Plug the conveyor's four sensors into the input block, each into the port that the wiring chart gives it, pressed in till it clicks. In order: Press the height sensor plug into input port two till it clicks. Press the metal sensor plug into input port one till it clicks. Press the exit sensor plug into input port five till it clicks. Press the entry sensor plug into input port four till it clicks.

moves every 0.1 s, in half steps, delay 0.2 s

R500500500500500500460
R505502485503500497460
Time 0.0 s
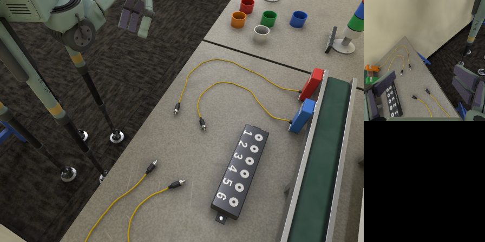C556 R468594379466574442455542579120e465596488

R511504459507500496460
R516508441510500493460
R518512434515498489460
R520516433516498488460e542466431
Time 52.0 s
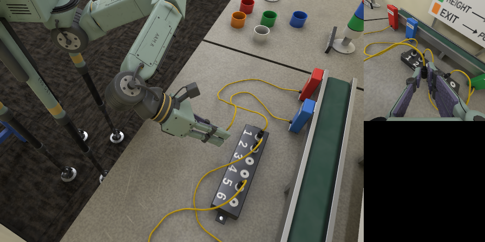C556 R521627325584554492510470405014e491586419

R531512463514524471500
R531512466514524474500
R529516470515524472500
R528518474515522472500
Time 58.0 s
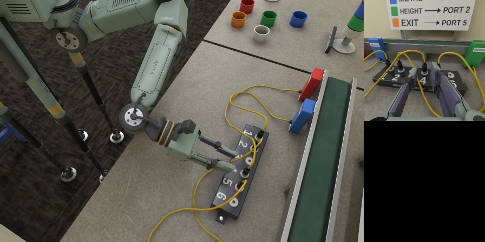C556 R524637314590530469468501405032e492590415

R457462513508500526500e504510513
R458460514509500527500e501504507
R460456513508500523500
R460454513506498519500
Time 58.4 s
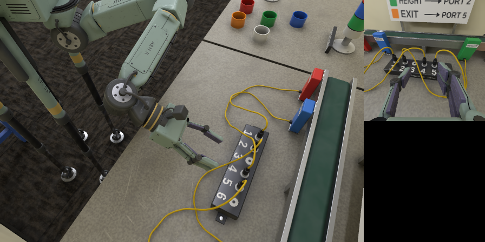C556 R513628318581552472468500405069e493591420

R476472509504498510500
R493490501501500504500
hold
hold
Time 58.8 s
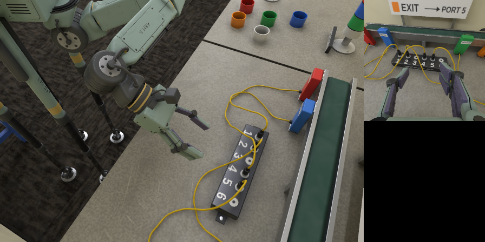C556 R507621320575561475468500405070e492588420

hold
hold
hold
hold
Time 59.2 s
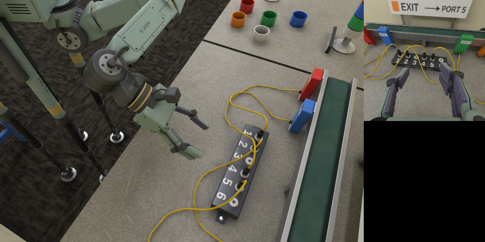C556 R507621320574562475468500405070e492588420

hold
hold
hold
hold
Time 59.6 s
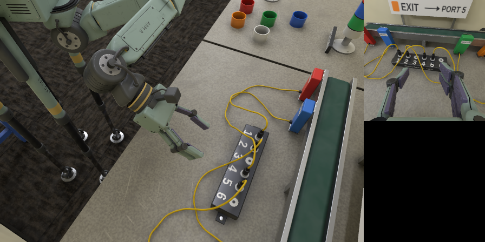C556 R507621320575562475468500405070e492588420

hold
hold
hold
hold
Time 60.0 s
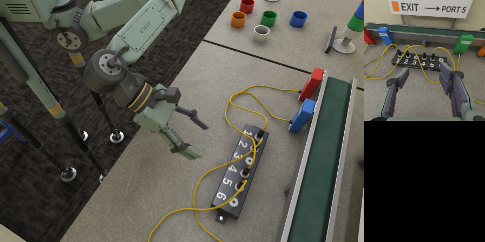C556 R507621320575562475468500405070e492588420

done
